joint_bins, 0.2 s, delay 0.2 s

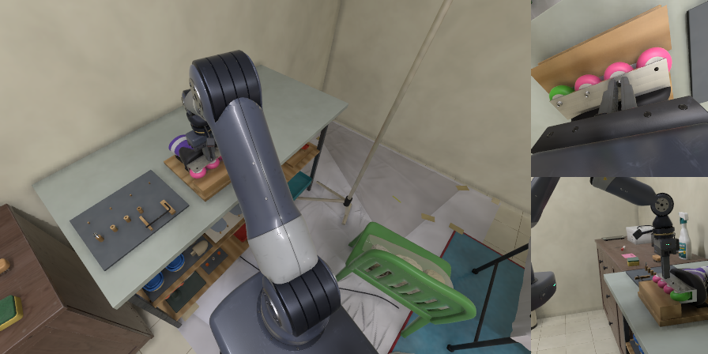R joints 5 51 68 1 61 166, 596 -30 101, 0 -1 -100, -15 99 -1, 9. Torso joints 511. Base. Camera -5 143 720, 52 -36 -78, -55 -83 1

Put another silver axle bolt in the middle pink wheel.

128 128 128 128 128 129 55 128 128 128 128
